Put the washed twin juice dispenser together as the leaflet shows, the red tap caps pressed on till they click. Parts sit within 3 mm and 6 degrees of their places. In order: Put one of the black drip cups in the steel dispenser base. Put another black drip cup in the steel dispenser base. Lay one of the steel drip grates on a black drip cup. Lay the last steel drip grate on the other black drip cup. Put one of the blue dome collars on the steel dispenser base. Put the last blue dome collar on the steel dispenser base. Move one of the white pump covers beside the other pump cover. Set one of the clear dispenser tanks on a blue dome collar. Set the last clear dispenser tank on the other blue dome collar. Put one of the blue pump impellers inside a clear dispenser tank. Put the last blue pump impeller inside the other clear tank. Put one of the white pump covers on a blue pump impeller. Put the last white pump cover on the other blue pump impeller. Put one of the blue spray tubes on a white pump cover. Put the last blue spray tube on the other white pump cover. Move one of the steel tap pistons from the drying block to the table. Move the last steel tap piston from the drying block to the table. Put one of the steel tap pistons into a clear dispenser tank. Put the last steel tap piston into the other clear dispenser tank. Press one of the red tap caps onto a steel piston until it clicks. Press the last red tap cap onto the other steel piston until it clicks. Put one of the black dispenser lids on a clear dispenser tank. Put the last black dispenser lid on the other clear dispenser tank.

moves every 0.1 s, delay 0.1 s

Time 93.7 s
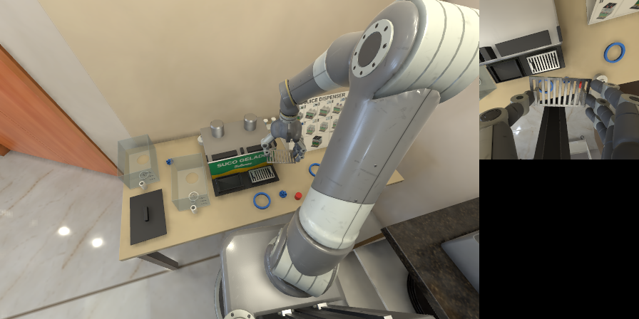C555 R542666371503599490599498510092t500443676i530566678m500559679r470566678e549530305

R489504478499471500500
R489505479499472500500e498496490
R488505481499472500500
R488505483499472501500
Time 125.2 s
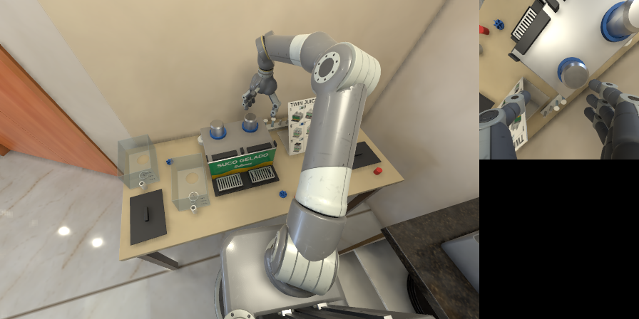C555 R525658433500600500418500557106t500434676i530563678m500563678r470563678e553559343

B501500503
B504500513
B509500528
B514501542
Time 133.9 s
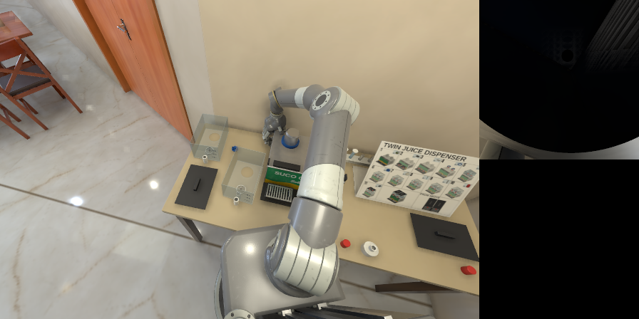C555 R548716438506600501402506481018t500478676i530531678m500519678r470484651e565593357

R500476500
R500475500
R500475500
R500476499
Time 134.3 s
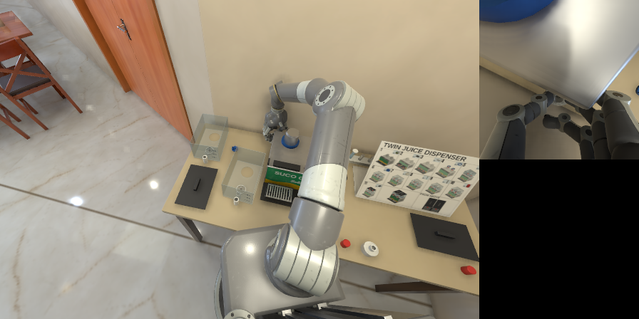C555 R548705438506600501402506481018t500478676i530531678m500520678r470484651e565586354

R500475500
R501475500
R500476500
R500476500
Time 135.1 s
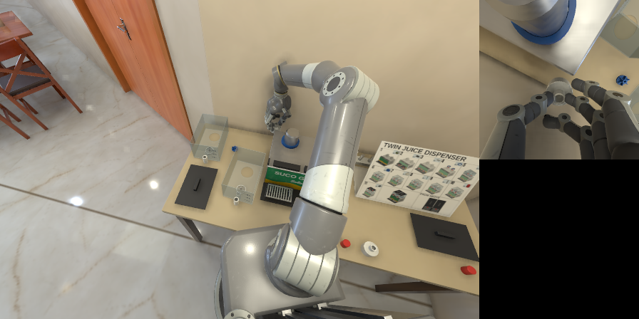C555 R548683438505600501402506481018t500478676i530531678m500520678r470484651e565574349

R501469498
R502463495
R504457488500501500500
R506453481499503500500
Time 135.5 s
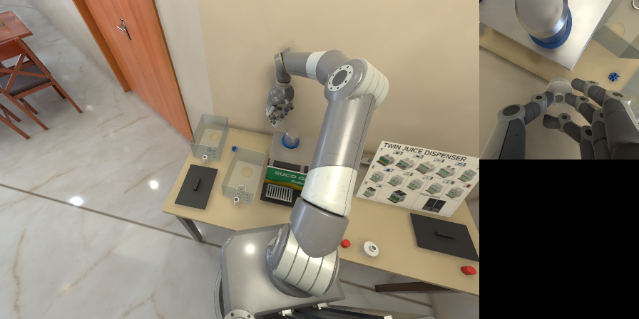C555 R549668436506600501402506481018t500478676i530531678m500520678r470484651e565564343

R508455472499504500500
R511462464499504500500e508465465
R514470458500504500500e509466461
R517476454499505500500
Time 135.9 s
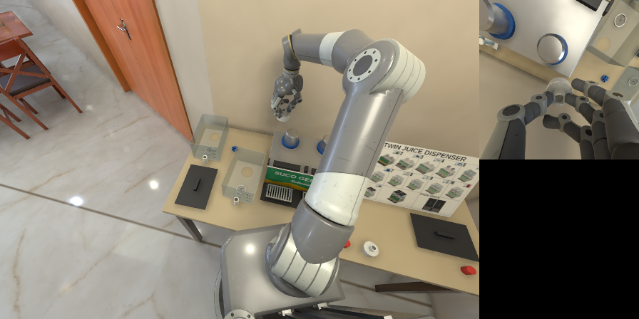C555 R553650423506600501401506486018t500478676i530531678m500520678r470484651e567548327

R518483451499506500500
R519489451499506500500
R521494450499507500500
R522498450499507501500
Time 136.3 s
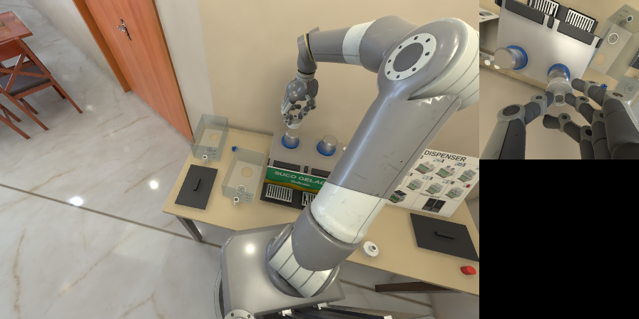C555 R562643401506600501400506495018t500478676i530531678m500520678r470484651e566535307

R523502450499507501500
R524505451499507500500
R525508453499507500500e488487469
R526510454499508500500
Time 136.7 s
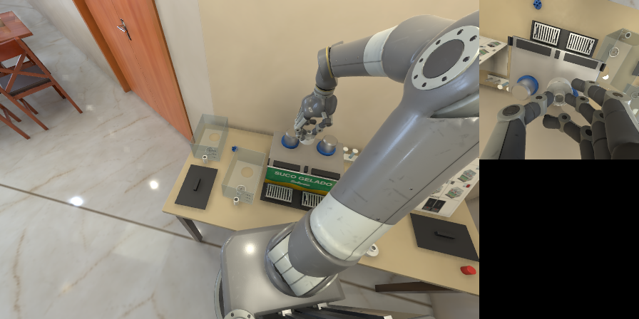C555 R572644379506600500400506506018t500478676i530531678m500520678r470484651e560527291

R528513455499508500500
R529516456499508500500
R529519459499508500500
R531521461499508500500
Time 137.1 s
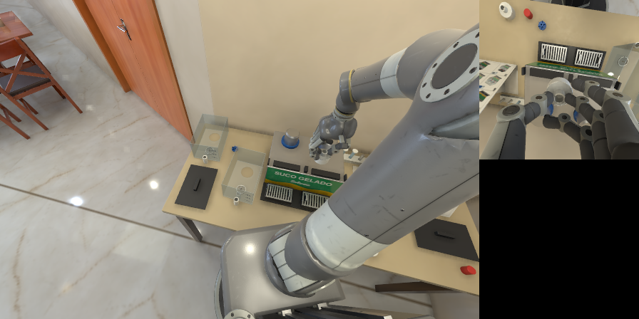C555 R585651359505600499402505519018t500478676i530531678m500520678r470484651e556524283

R532523463499508500500
R532525465500508500500
R533527468500508499500
R535529471500507499500
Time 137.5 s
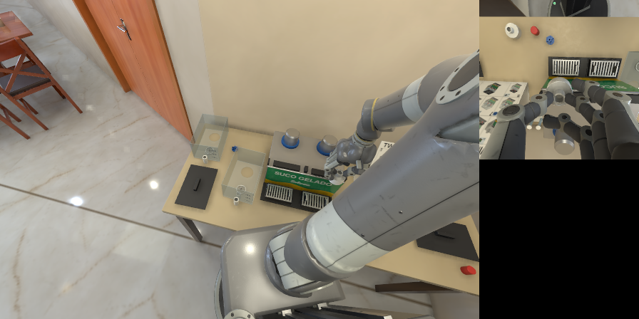C555 R599662343505600498405505531018t500478676i530531678m500520678r470484651e562526281

R535531474500508499500e534512499
R535533476499508499500
R536535479499508500500
R535536483500508500500
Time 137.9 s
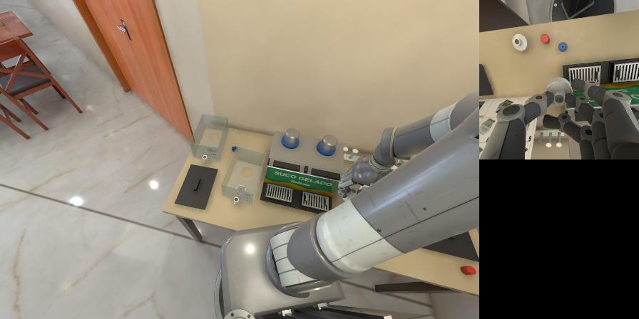C555 R615677331504600497409505542018t500478676i530531678m500520678r470484651e579533282

R535538486500507499500
R533540489500507498500
R530542492500506499500
R526542495500505499500
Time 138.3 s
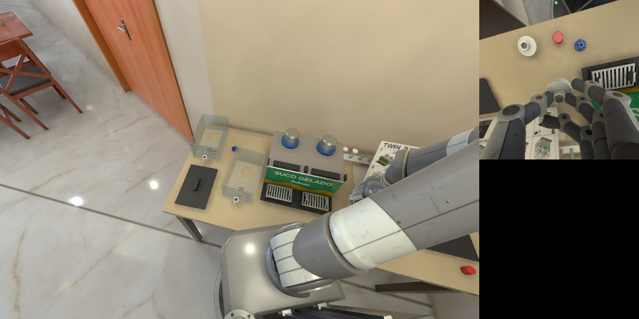C555 R630694325504600497415505552018t500478676i530531678m500520678r470484651e596545286

R518535497
R508525500500501499500
R502512501500501499500
hold
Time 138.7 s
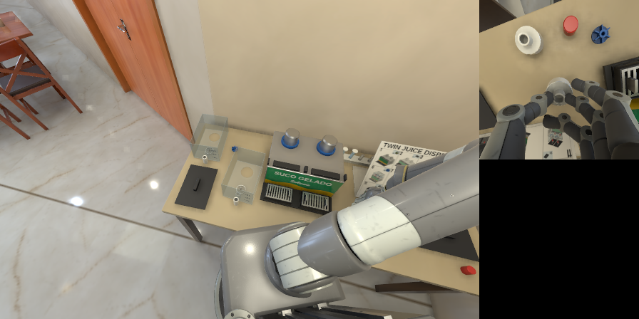C555 R636708324504600496417505555018t500478676i530531678m500520678r470484651e603553290

hold
R500499501
hold
hold
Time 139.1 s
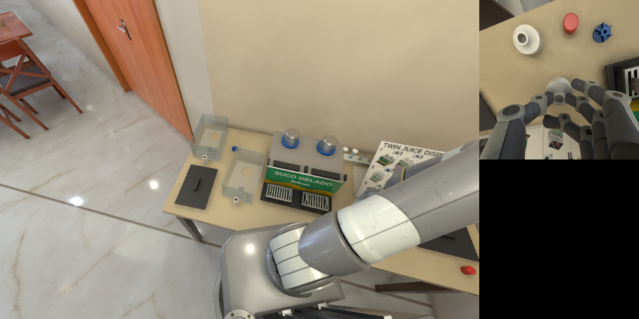C555 R637708324504600496417506556018t500478676i530531678m500520678r470484651e603553290

hold
R500499501
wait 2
R500500500
hold
R501504499501500501500
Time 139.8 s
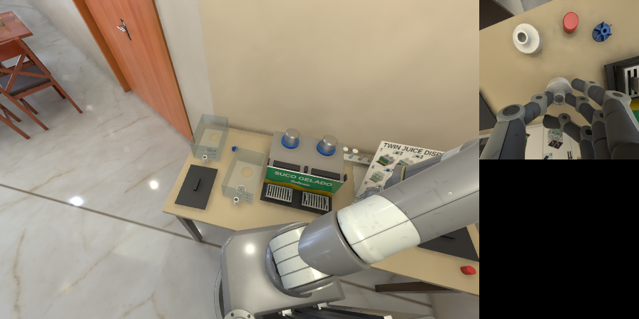C555 R637708324504600496417506556018t500478676i530531678m500520678r470484651e603553290

R502511499502500503500
R502515499503500503500
R501514498502500502500
R500511499501500502500
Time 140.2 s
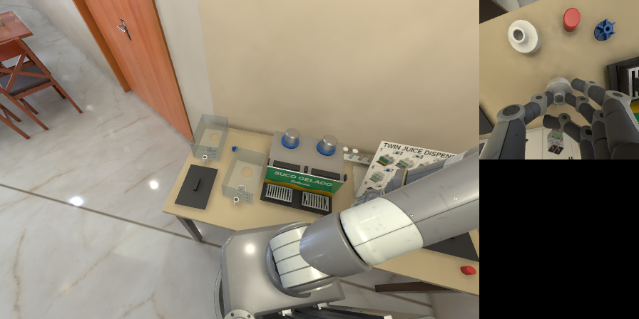C555 R637713324501600499417501556018t500478676i530531678m500520678r470484651e608558288

R500508500
R500506500
hold
hold
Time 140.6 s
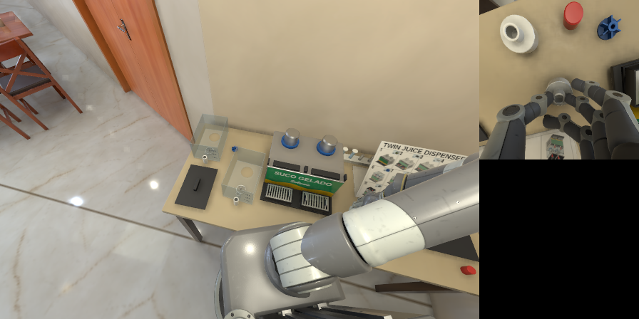C555 R637717324499600500417500556018t500478676i530531678m500520678r470484651e610560288

hold
hold
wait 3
R500500499
hold
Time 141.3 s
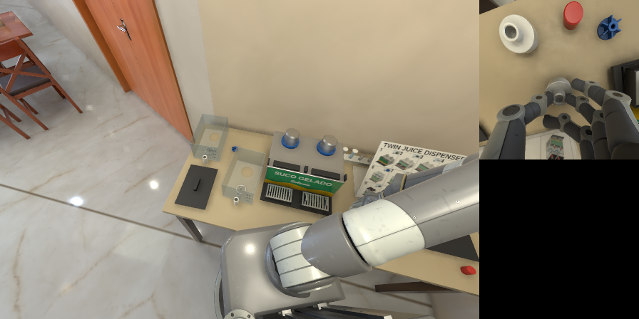C555 R637717324500600500417500556018t500478676i530531678m500520678r470484651e610560288

hold
hold
Rt500487499m500507499
Rt500489499m500506499
Rt500490498m500506498
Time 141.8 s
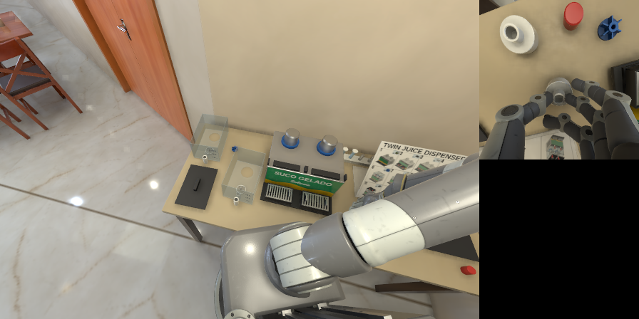C555 R637717323500600500417500556028t500472675i530531678m500523677r470484651e610560288

Rt500493500m500507500
Rt500498501m500504501
Rt500501501
Rm500500501
Rt500502500
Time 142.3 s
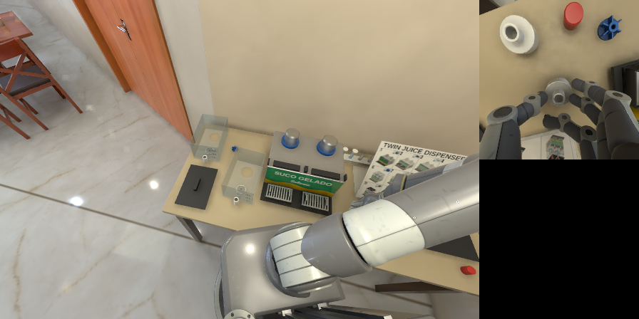C555 R637717323500600500417500556037t500468676i530531678m500529678r470484651e610560288

hold
hold
R499490500t500493500i500506500m500508500r500547525
R499479500t500484500i500514500m500516500r500553526
R499470499t500477500i500521500m500523500r500552518
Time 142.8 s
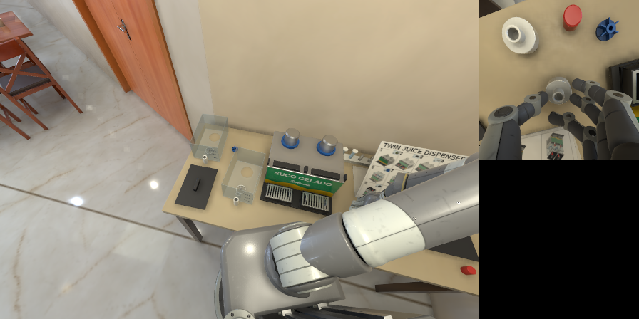C555 R637712323500600500417500556050t500463676i530536678m500536678r470517673e607556286

R499464499t500473500i500525500m500526500r500542506
R496456501500502500500t500472500i500527500m500527500r500538502
R492450501500503500500t500471500i500527500m500527500r500532500
R486449501500504501500t500471500i500522500m500522500r500531499
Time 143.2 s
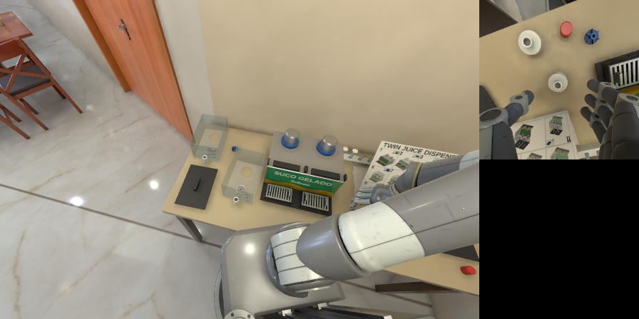C555 R635693324500600500418500558114t500431677i530569679m500569679r470566679e596544279

R481451502500506501500t500476499i500522499m500522499r500523499
R475454503500508501500t500486499i500514499r500515499
R468457505500510501500t500493499
R462463506499512501500
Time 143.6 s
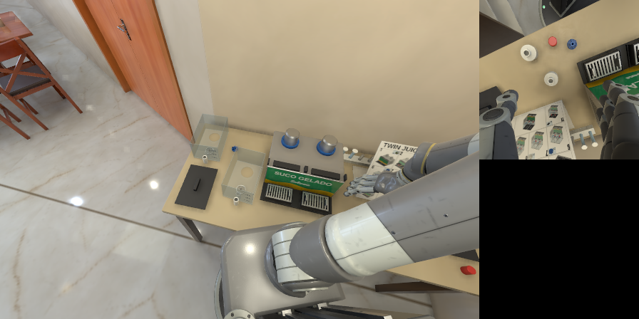C555 R624672325500600501426500567152t500408676i530590678m500591678r470590678e577531276

R457469507499513501500t500499500
R453476510500514501500
R451482512500515501500
R449487514500515501500
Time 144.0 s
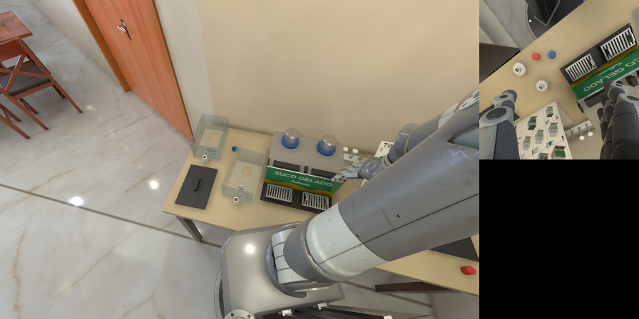C555 R604660329500600500442500581152t500407676i530590678m500591678r470591678e555523276

R449492515500515501500
R449496517500514501500
R449499518500514501500
R450502519500515501500
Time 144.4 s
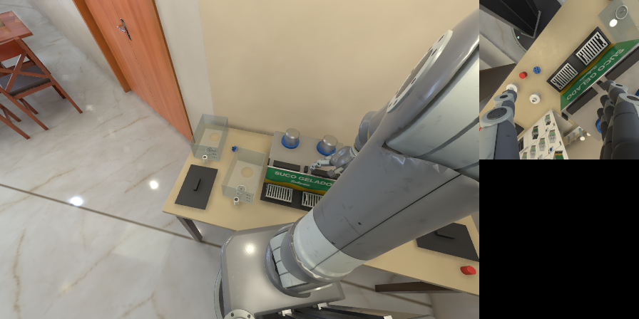C555 R581658336501600500462500592152t500407676i530590678m500591678r470591678e540522276

R450504520500514501500
R451507521501513501500
R452509522501513501500
R451510523500513501500
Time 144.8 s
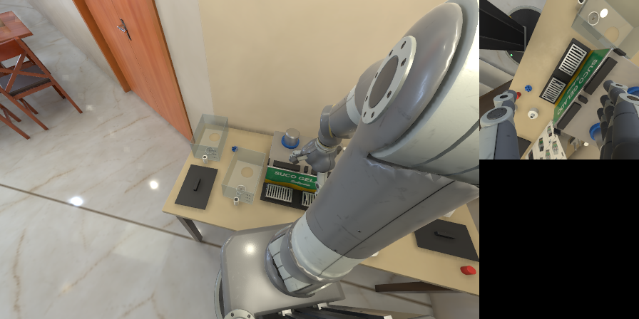C555 R559661345501600500483500598152t500407676i530590678m500591678r470591678e539522278

R452511524501513501500e526504518
R454512525501512501500e529507524
R457513524501512501500e525510531
R458515523501511501500e520512536
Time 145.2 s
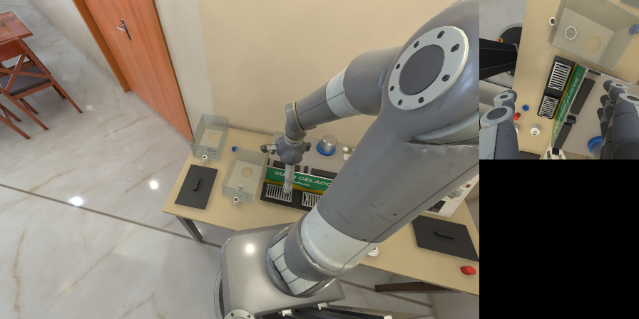C555 R538666355501600500502500600152t500407676i530590678m500591678r470591678e550525289

R460515523501510501500e513513538
R461516523501510501500e505515540
R460518524501511500500e498517542
R460521524501511500500
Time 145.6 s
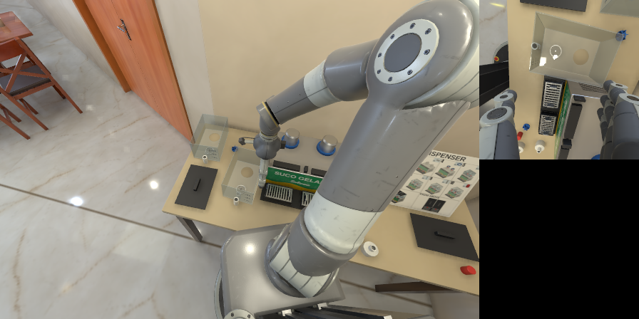C555 R520674366500600500518500598152t500407676i530590678m500591678r470591678e553532308

R462524524501510500500
R470524519501508501500
R481521512501505501500
R492514506
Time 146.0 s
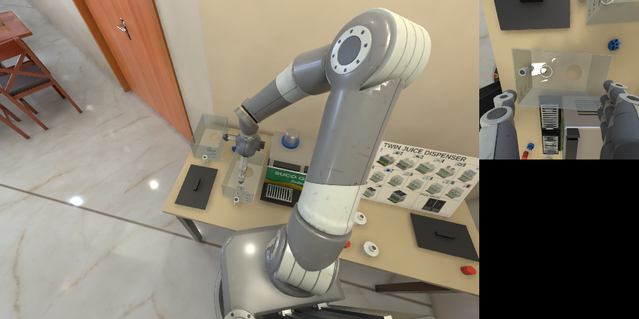C555 R507684374500600500530500595152t500407676i530590678m500591678r470591678e548540324

R498505502
R500500500
R500500499500500500500
R500500500
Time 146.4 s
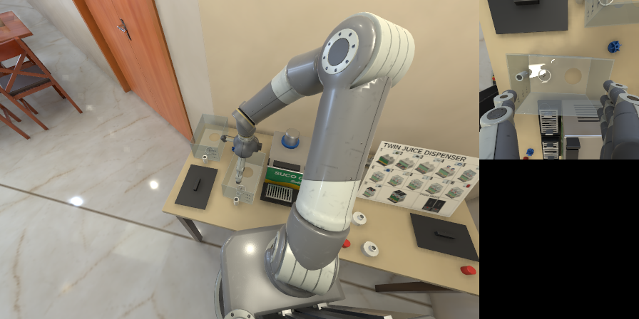C555 R506686374500600500530500595152t500407676i530590678m500591678r470591678e547541326

hold
R501504500
R501512500
R500519500
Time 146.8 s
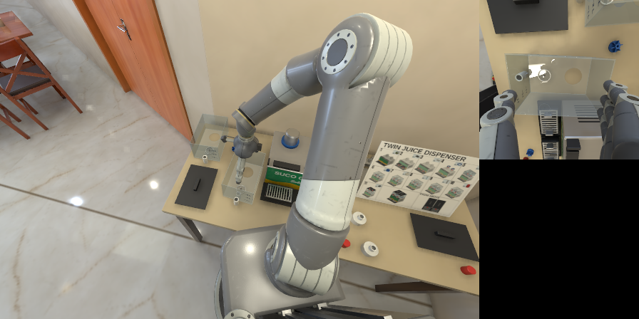C555 R506688375500600500530500595152t500407676i530590678m500591678r470591678e547542328

R500522501
R500522500
R500521500
R500517500
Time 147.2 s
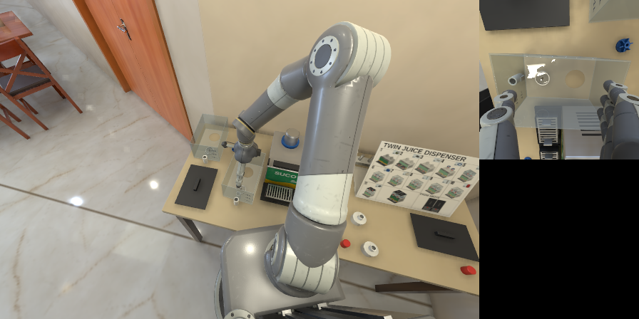C555 R506698375500600500530500595152t500407676i530590678m500591678r470591678e545548334

R500512500
R500507499
hold
hold
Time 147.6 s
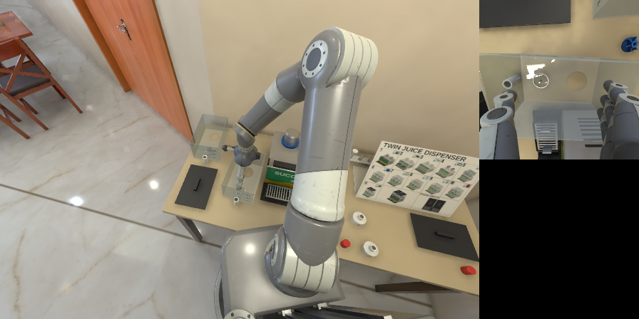C555 R506702374500600500530500595152t500407676i530590678m500591678r470591678e544550336

R500500500
hold
Rt500488493i500513494m500514493r500514493
Rt500482489i500514493
Rt500483489i500514493m500514493r500514493
Rt500488491i500511493m500511493r500511493
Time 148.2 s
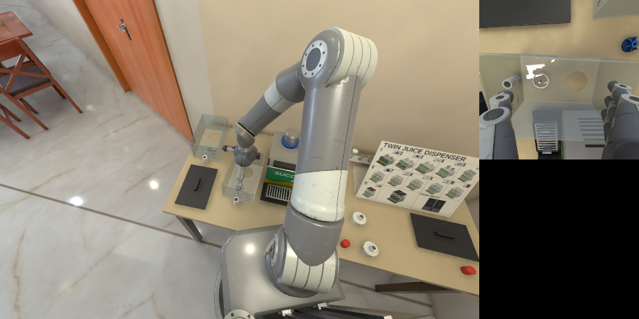C555 R506702374500600500530500595152t500399671i530600673m500600673r470601673e543549336

Rt500484489i500514492m500514492r500514492
Rt500481487i500513492m500513492r500513492
Rt500479486i500513492m500513492r500513492
Rt500477485i500513491m500513491r500513491
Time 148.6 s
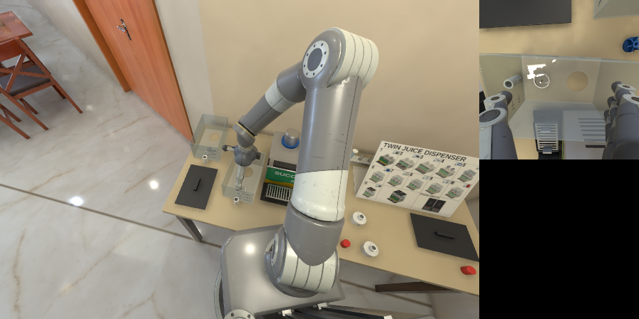C555 R506702374500600499530501595152t500401671i530602673m500602673r470602673e544550336

hold
hold
R500490500500500500500e505495494
R500477500e509489487
R501463501
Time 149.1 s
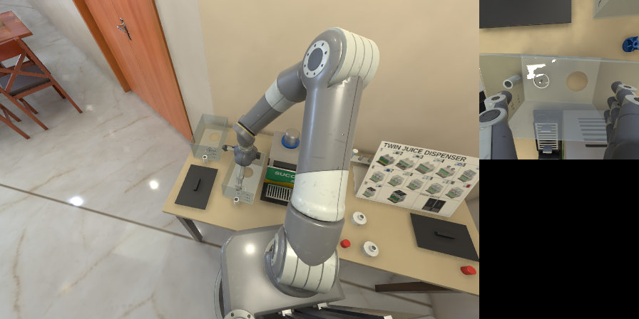C555 R506699374500600499530501595152t500400671i530602672m500602672r470602672e546547333

R501452500
R502448501
R504448501
R505448502
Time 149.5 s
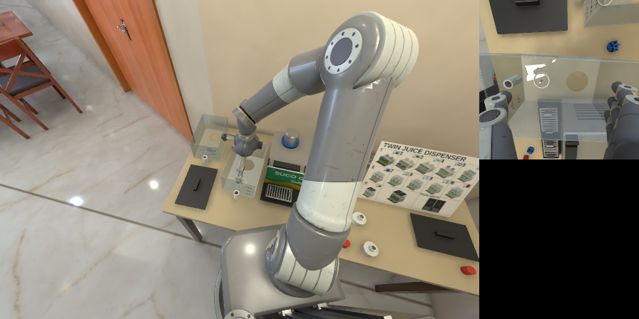C555 R507679375500600500530500595152t500400671i530602672m500602672r470602672e548536319

R506448502e503482467
R508449503e501485468
R511449504
R513450505
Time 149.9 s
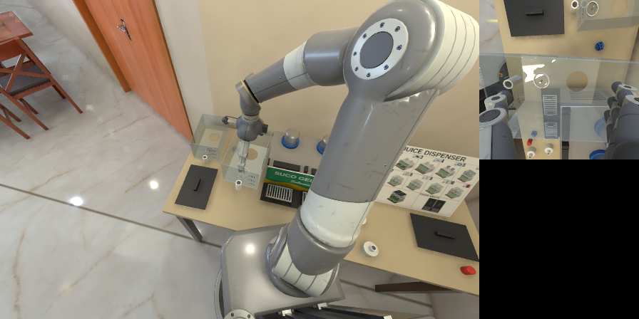C555 R510656376500600500530500595152t500400671i530602672m500602672r470602672e548529303

R515451506500499500500
R520453508
R525455509
R531460510499500500500
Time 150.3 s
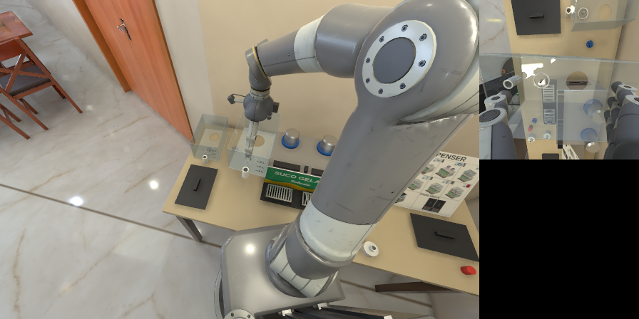C555 R518635379500600500529500596152t500400671i530602672m500602672r470602672e544524291

R536467512499499500500
R542478515500499500500
R546489516500499499500e517504507
R547502516500499499500
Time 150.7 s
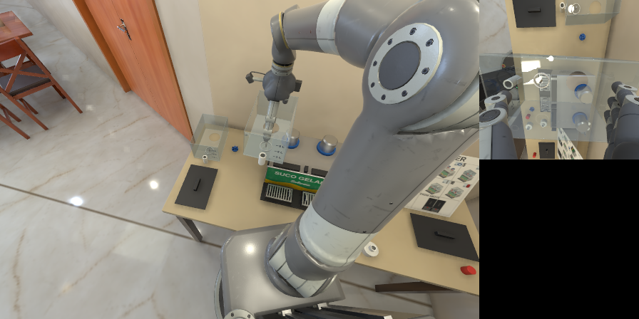C555 R535623384499600500527500596152t500400671i530602672m500602672r470602672e548525291

R545513516
R541522513501499500500
R534527511
R522525507500499499500
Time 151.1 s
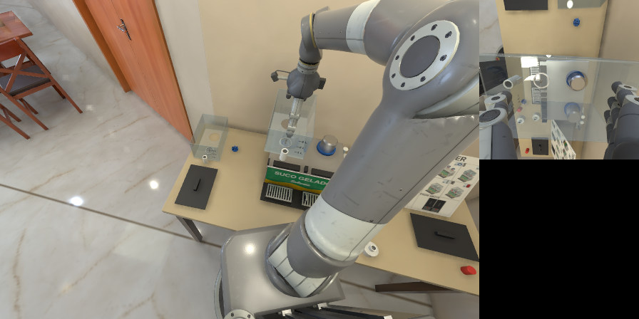C555 R554630391499600500526500597152t500400671i530602672m500602672r470602672e558529298

R511519504
R502509501
hold
hold
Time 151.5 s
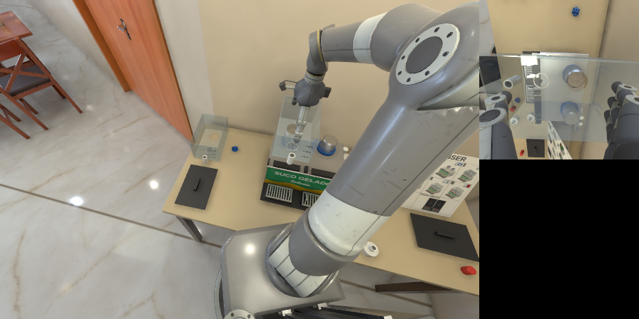C555 R559637392500600500525500597152t500400671i530602672m500602672r470602672e561531301

hold
R500504501
R501509501
R501510501
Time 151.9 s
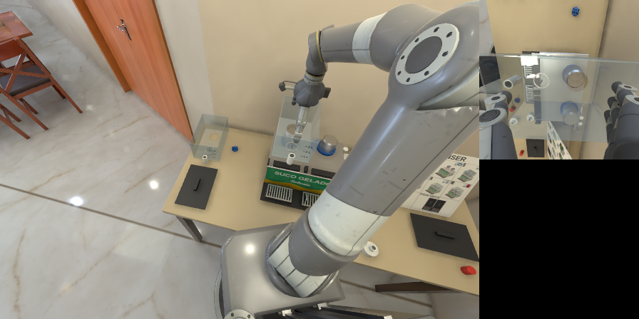C555 R559639393500600500525500597152t500400671i530602672m500602672r470602672e561531302

R500508500
R499509499
R500512500e509505506
R500516500499500501500e510506507
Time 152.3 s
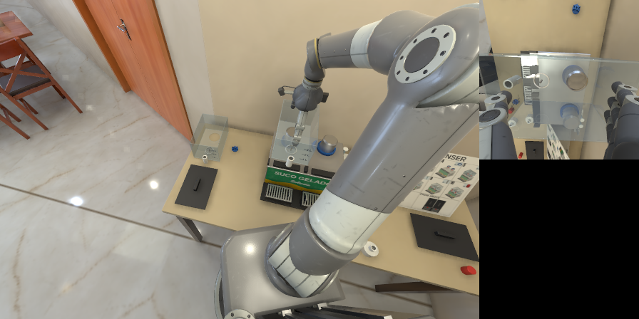C555 R559644393500600500525500597152t500400671i530602672m500602672r470602672e564533304

R501519500
R500519500500500500500
R499517499
R500512499
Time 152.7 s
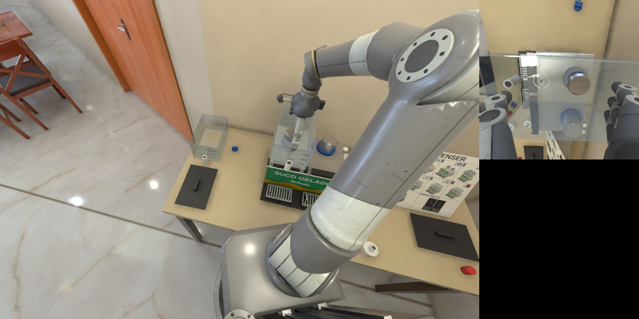C555 R559653393500600499525501597152t500400671i530602672m500602672r470602672e566535308

R500507500
R500503500
hold
hold
